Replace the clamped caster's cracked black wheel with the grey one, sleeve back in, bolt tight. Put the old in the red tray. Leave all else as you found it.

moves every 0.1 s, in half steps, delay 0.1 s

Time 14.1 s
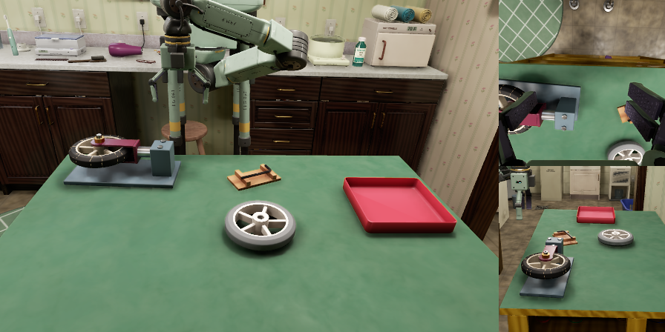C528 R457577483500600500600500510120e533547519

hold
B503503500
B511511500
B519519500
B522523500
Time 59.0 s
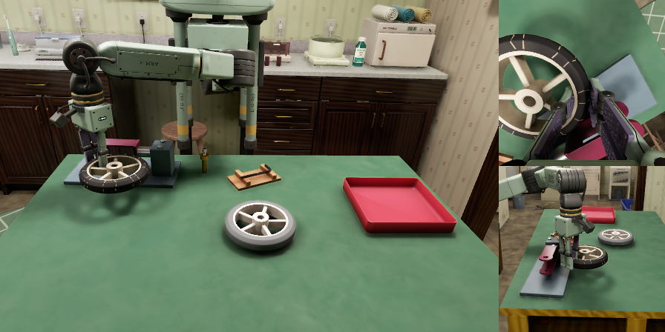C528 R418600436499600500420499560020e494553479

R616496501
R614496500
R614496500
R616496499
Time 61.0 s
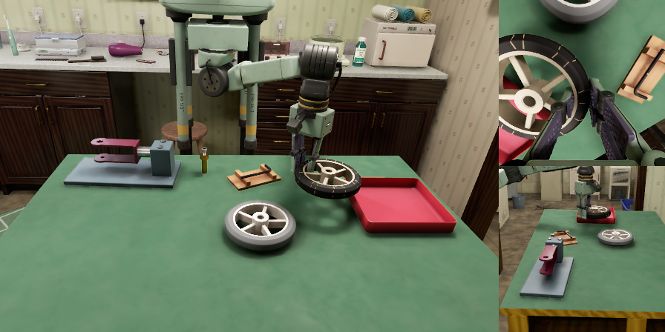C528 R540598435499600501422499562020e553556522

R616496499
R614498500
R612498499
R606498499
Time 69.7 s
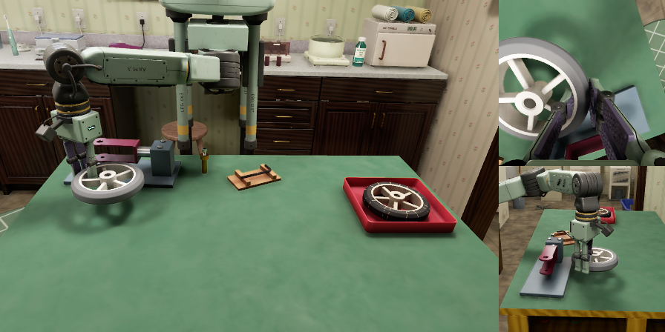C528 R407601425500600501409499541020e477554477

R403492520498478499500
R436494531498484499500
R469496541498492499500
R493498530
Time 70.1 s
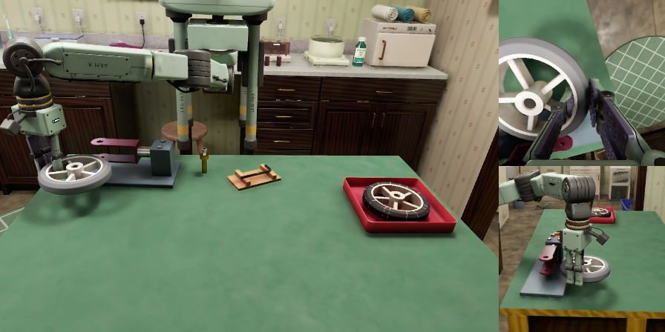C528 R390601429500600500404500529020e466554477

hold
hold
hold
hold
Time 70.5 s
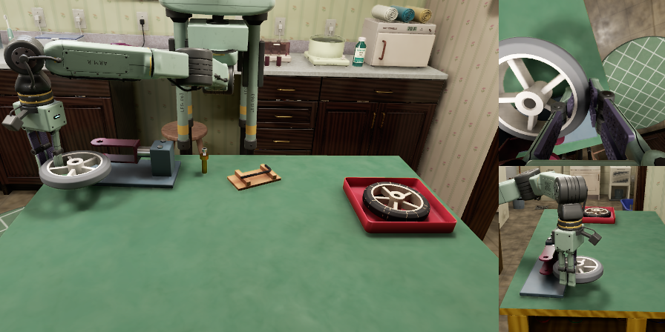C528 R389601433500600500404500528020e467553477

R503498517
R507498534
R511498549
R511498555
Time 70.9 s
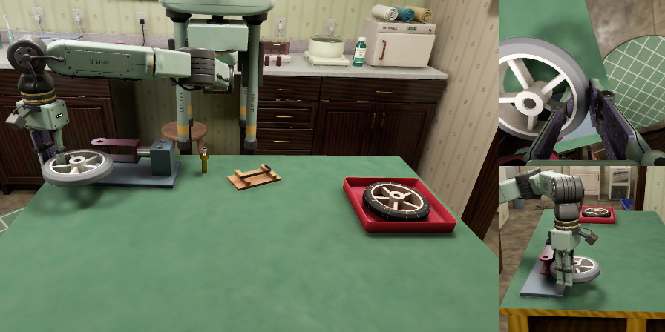C528 R390601436500600500404500528020e470552477

R510498552
R508498541
R506498525
R502498510
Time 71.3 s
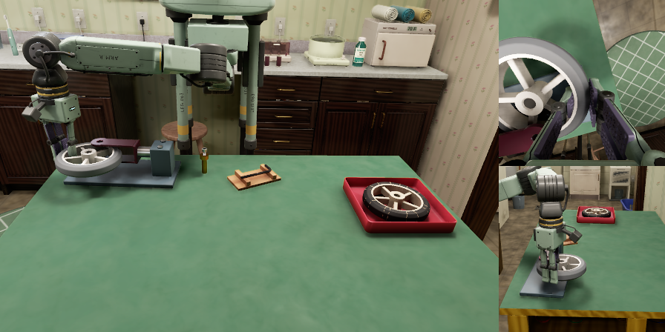C528 R392601447500600500404500528020e477550478

hold
hold
hold
hold
R500500504
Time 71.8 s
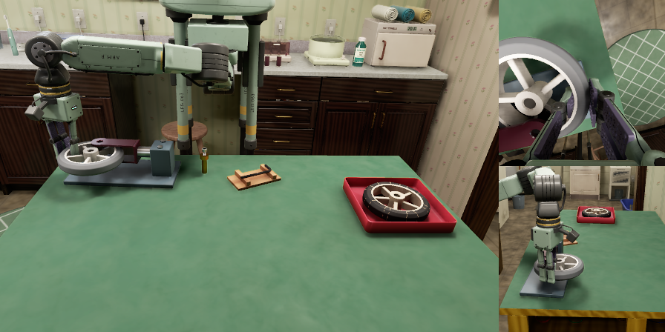C528 R392601448500600500404500528020e477550478

R502500510
R501498512
R502498510
R502498510
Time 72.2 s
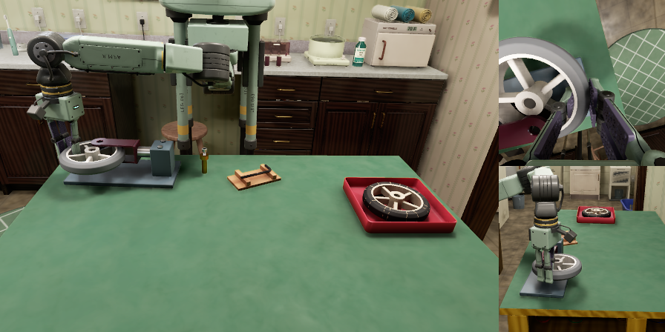C528 R393601450500600500404500528020e478550478

R503498512
R503498512
R501498512
R501498512
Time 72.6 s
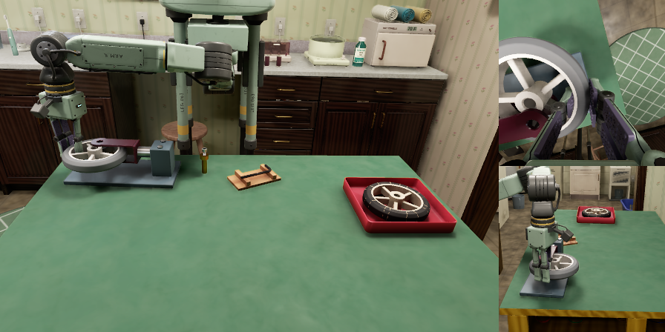C528 R393601452500600500404500528020e479549478

R501498512
R502498510
R502498510
R504500511
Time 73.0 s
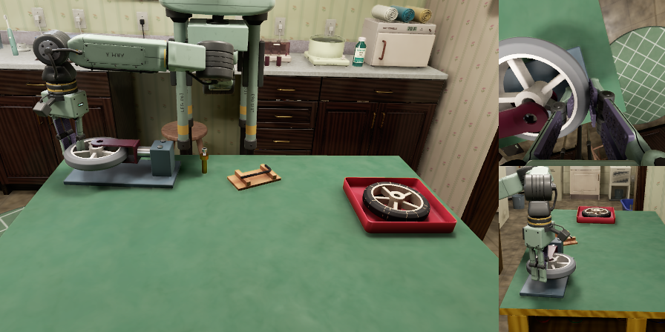C528 R394601454500600500404500528020e480549479

R503500512
R502498510
R502498510
R501498512
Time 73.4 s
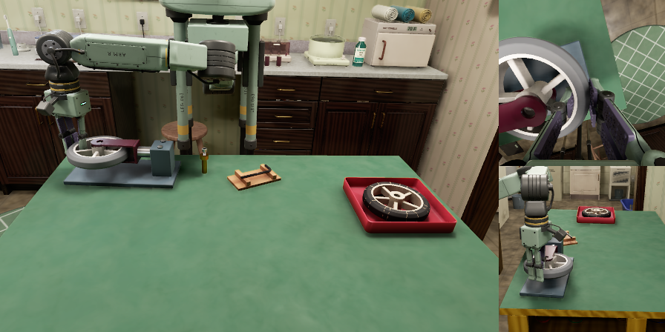C528 R394601457500600500404500528020e482548479

R501498512
hold
R501498503
hold
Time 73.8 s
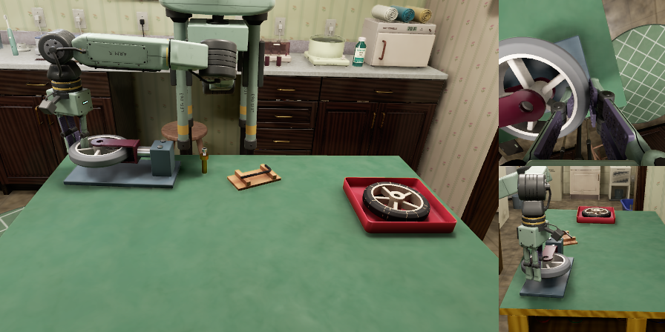C528 R394601458500600500404500528020e482548479

hold
hold
R500500500
R500502500500500500518
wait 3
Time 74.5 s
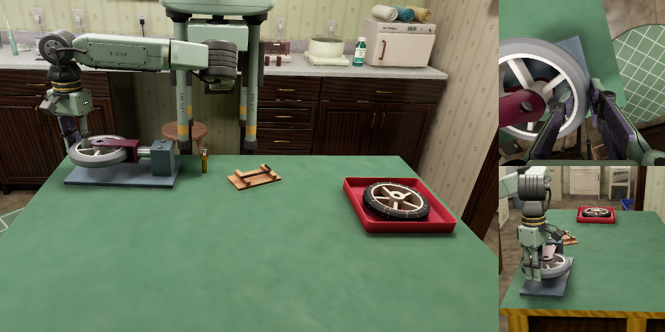C528 R394601458500600500404500528026e482548479

hold
hold
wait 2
R500480500
R503456499500500500497
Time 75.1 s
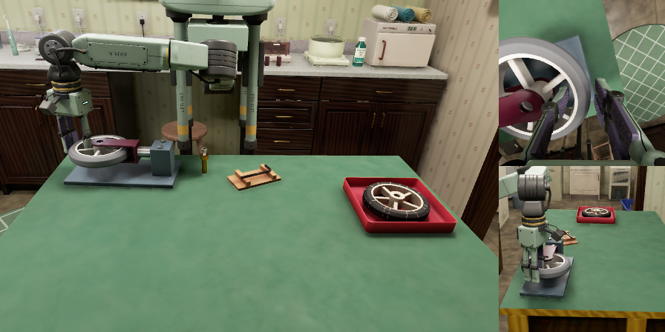C528 R394601458500600500404500528038e482548479

R506430501
R517418501500498500500
R549442502500492500500
R586474503500488500500
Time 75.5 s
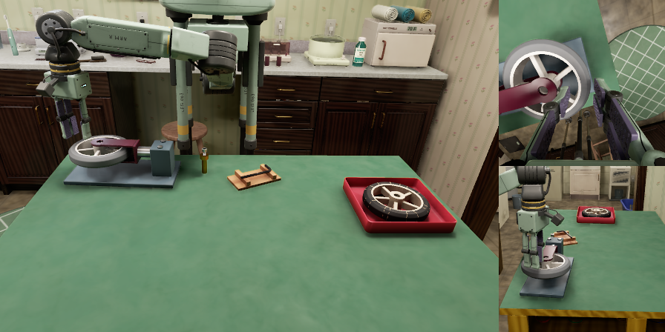C528 R397586458500600500404500527035e485541482

R606496503500486500500
R606498503500486500500
R606500503501486498500e594506529
R608502504503486499500
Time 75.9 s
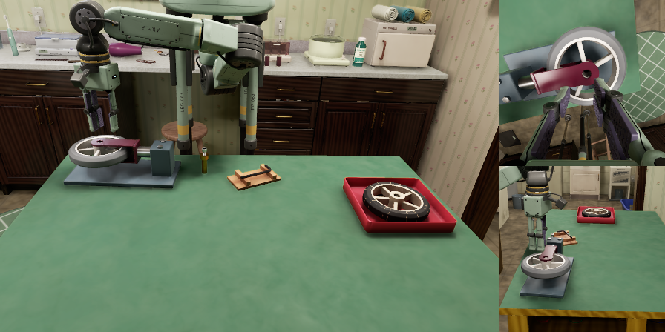C528 R416585459499600499402499519035e501540486

R608502502503486499500
R608500504501486498500
R606500503501486498500
R606502503501486498500
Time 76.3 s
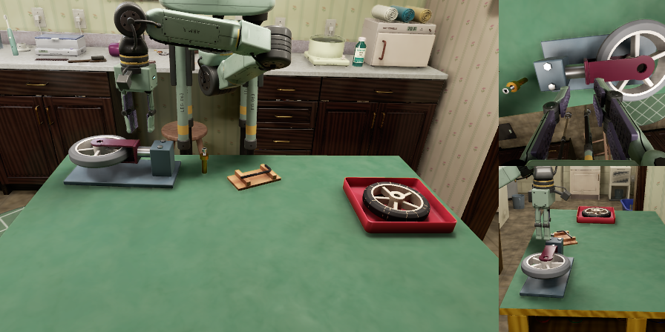C528 R438585460500600500400500509035e520541495

R608506502501486498500
R608508504500486500500
R601518503500486500500
R591530503501488498500
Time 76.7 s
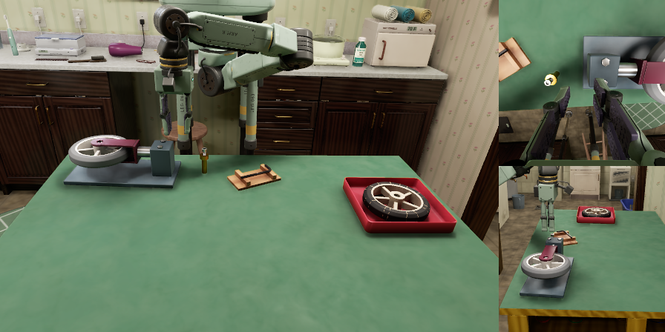C528 R461586460500600499400500499035e536544506

R560540503503492499500e538532528
R530542500
R509528500
hold
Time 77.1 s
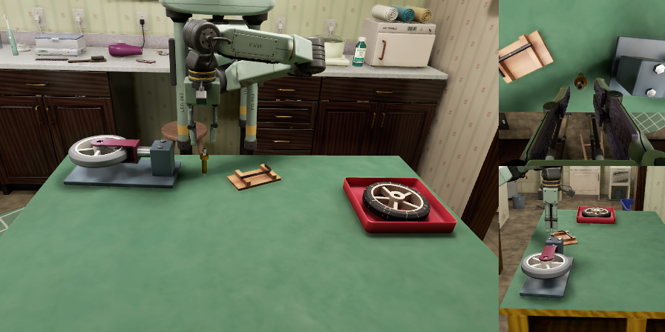C528 R474593461499600500400499492035e545550514

hold
R500500500
hold
hold
R500512500
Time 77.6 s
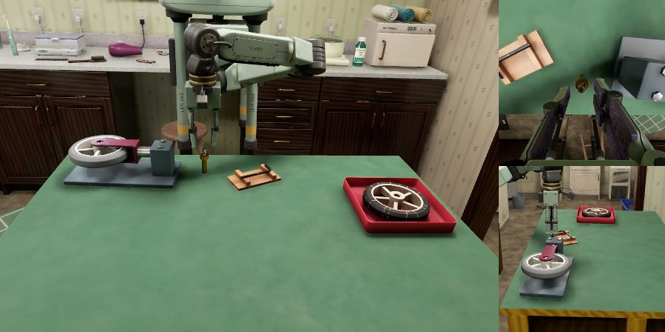C528 R475594460500600500400500492035e546551514

R500524500
R500530500
R500528500
R500528500
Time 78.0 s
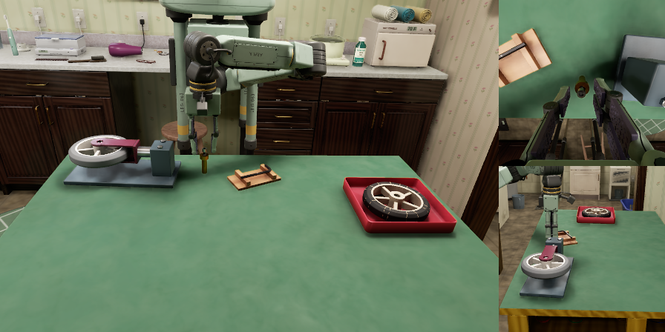C528 R475599460500600500400500492035e546552513

R500526500
R500516500
hold
hold
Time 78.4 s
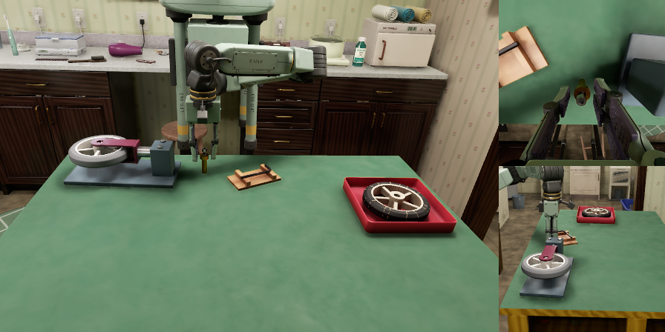C528 R475604460500600500400500492035e547555513

R500500500500500500465
hold
hold
hold
hold
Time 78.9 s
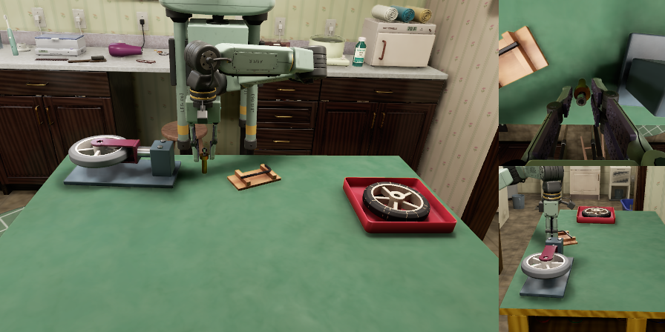C528 R475604460500600500400500492024e547555513

hold
hold
hold
hold
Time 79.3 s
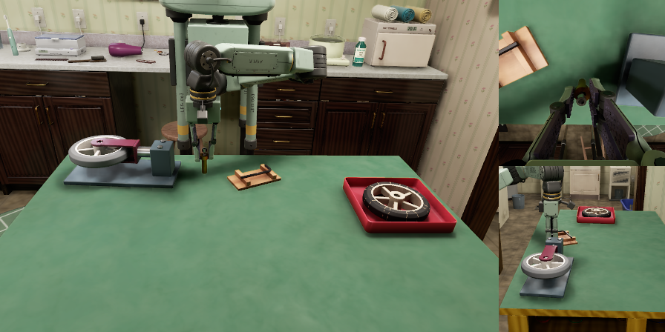C528 R475604461500600500400500492022e547555513

hold
R500478500
R497454501
R487428499498498499500
R475412498498496499500
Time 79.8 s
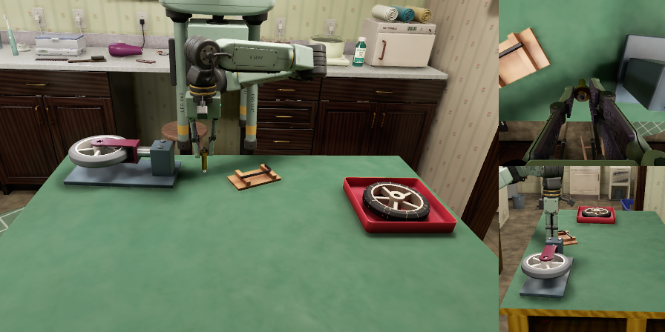C528 R474599460500600500400500492022e546553514

R460402496500492500500
R450410495502490501500
R433422494500488500500
R418438492500486500500e433460459
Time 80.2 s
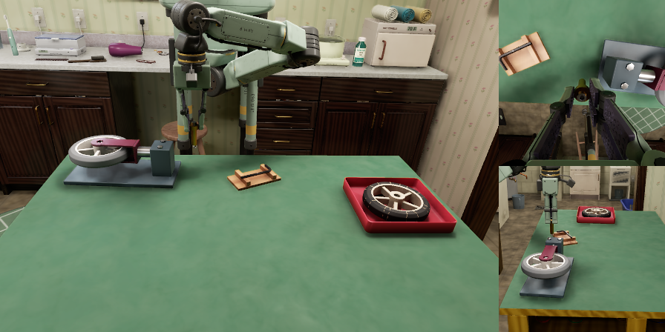C528 R465578460500600500401500486022e535539509

R404460490500484500500e428488440
R398482488500482500500e425496438
R397496489500482500500e422492448
R395498490497482501500e420504445
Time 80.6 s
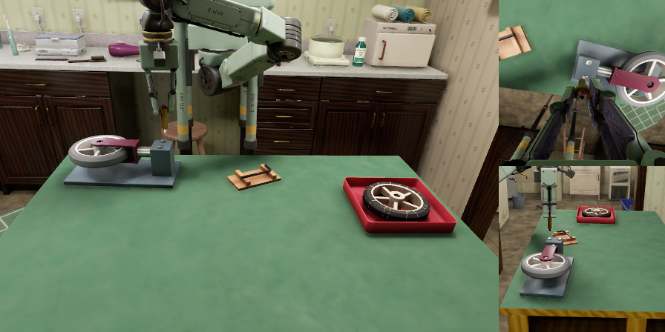C528 R448571458500600501403500476022e523537500

R391502489497482501500e414508447
R394504488499482502500
R397502489499482502500
R404502490499482502500e415504471
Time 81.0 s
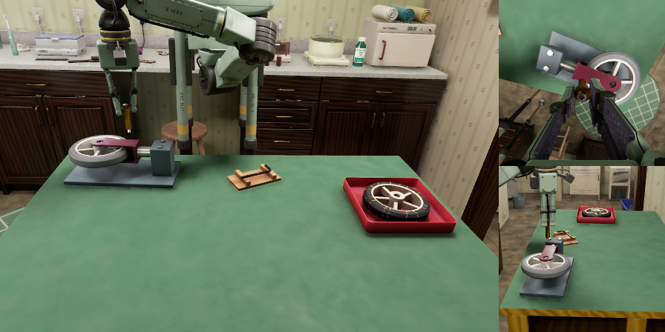C528 R426571456500600500407501463022e505536490

R432518491499488502500e439528469
R460532496500494500500e469532475
R486524498
hold
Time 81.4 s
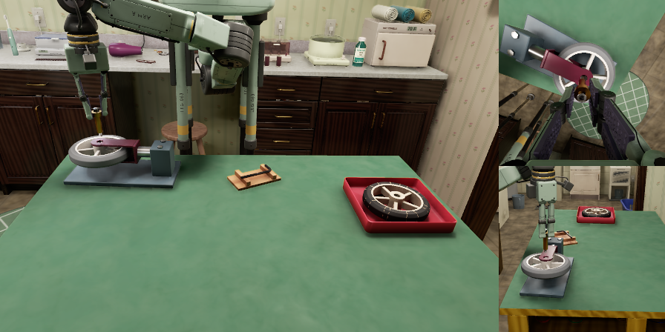C528 R410575454500600500411501455022e491540484

hold
hold
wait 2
R500502500
R503506499
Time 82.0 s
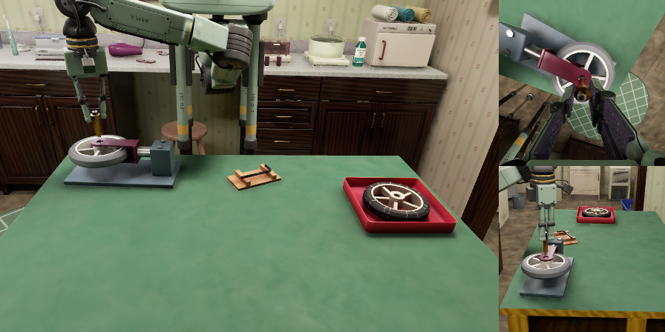C528 R410576454500600500411500455022e491540484

R503510499
R500510500
R500510500
R500510500
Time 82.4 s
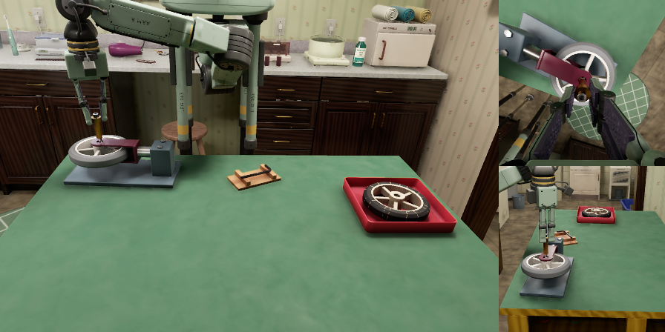C528 R410578454500600500411500455022e492541483

R500510500
R500510500
R500510500
R500510500
